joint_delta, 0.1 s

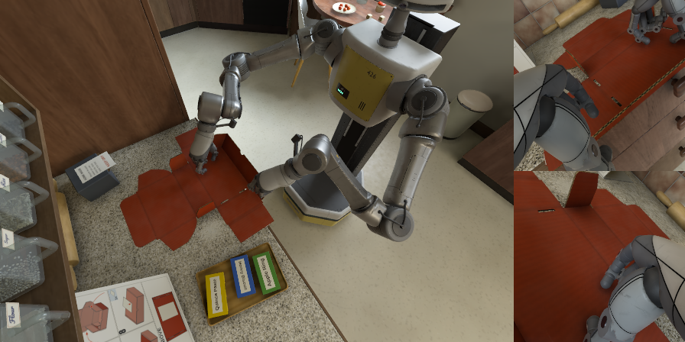R joints 62 41 -50 97 56 -71 36, 734 -95 908, -3 5 -100, 89 46 -1, 24, tips 15 22 121, 17 79 122, 7 47 81, -11 44 71. L joints 47 40 -33 124 45 -92 55, 623 115 952, 0 -18 -98, -97 24 -4, 24, tips 15 -22 122, 17 -79 123, 7 -47 80, -11 -43 71. Torso joints 636. Base. Camera 845 403 1647, -29 -44 -85, -83 55 0

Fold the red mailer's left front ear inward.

R496497495494500503495493t500506500i500495500m500500497r500500497 L495503500494502506492499t500500500i500501500m500500500r500500500 B500500500
